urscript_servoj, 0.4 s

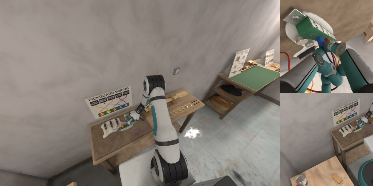R joints 12 50 108 55 57 -155, 511 77 915, -9 72 -69, -8 69 72, 38, tips 0 28 100, 7 -3 147, 16 21 108, -16 22 108, -11 -4 147. Torso joints 788. Base. Camera 20 154 1742, 69 -28 -67, -38 -93 0
servoj([0.2154, 0.8798, 1.8791, 0.9529, 0.9885, -2.7001])
rq_move(193)
set_thumb([0.000, 0.028, 0.100])
set_index([0.007, -0.003, 0.147])
set_middle([0.016, 0.021, 0.108])
set_ring([-0.016, 0.022, 0.108])
set_little([-0.011, -0.004, 0.147])
set_torso([0.788])
set_base([0.000, 0.000, 0.0000])

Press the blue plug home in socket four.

servoj([0.2146, 0.8810, 1.8780, 0.9545, 0.9856, -2.7018])
set_thumb([0.000, 0.028, 0.099])
set_index([0.013, -0.005, 0.148])
set_middle([0.016, 0.022, 0.108])
set_little([-0.018, -0.005, 0.147])
set_base([0.000, 0.000, 0.0005])
